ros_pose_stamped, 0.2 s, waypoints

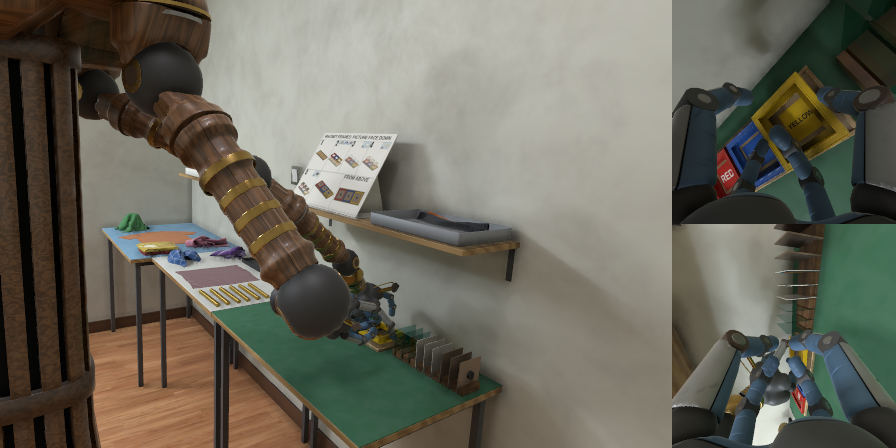R 646 -225 151, 92 -9 -37, -19 73 -65, 28, tips 0 -24 179, 24 0 179, 0 24 178, -24 0 179. L 830 -81 45, 54 0 -84, -7 -100 -4, 102, tips 0 74 179, 70 0 179, -1 -47 185, 13 0 156. Base. Camera -209 -1042 627, 65 74 -17, 76 -65 5
right_pose: {position: {x: 0.6460, y: -0.2247, z: 0.1508}, orientation: {x: -0.278, y: 0.781, z: -0.238, w: 0.506}}
right_gripper: {position: 0.0279}
right_thumb: {thumb_x: 0.0000, thumb_y: -0.0237, thumb_z: 0.1787}
right_index: {index_x: 0.0238, index_y: 0.0000, index_z: 0.1787}
right_middle: {middle_x: -0.0003, middle_y: 0.0238, middle_z: 0.1785}
right_ring: {ring_x: -0.0235, ring_y: 0.0000, ring_z: 0.1787}
left_pose: {position: {x: 0.8302, y: -0.0806, z: 0.0446}, orientation: {x: -0.958, y: 0.038, z: -0.284, w: 0.010}}
left_gripper: {position: 0.1018}
left_thumb: {thumb_x: 0.0000, thumb_y: 0.0740, thumb_z: 0.1791}
left_index: {index_x: 0.0697, index_y: 0.0002, index_z: 0.1787}
left_middle: {middle_x: -0.0012, middle_y: -0.0475, middle_z: 0.1854}
left_ring: {ring_x: 0.0130, ring_y: 0.0000, ring_z: 0.1562}
base: {forward: 0.0000, left: 0.0000, turn_left: 0.000}

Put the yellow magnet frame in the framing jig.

right_gripper: {position: 0.0280}
right_thumb: {thumb_x: 0.0000, thumb_y: -0.0238, thumb_z: 0.1787}
right_index: {index_x: 0.0241, index_y: 0.0000, index_z: 0.1788}
right_middle: {middle_x: -0.0003, middle_y: 0.0241, middle_z: 0.1786}
right_ring: {ring_x: -0.0238, ring_y: 0.0000, ring_z: 0.1788}
left_pose: {position: {x: 0.8297, y: -0.0824, z: 0.0440}, orientation: {x: -0.958, y: 0.040, z: -0.282, w: 0.015}}
left_gripper: {position: 0.0865}
left_thumb: {thumb_x: 0.0000, thumb_y: 0.0639, thumb_z: 0.1779}
left_index: {index_x: 0.0698, index_y: 0.0002, index_z: 0.1786}
left_middle: {middle_x: -0.0011, middle_y: -0.0354, middle_z: 0.1825}
left_ring: {ring_x: 0.0132, ring_y: 0.0000, ring_z: 0.1559}
base: {forward: 0.0001, left: 0.0001, turn_left: 0.000}
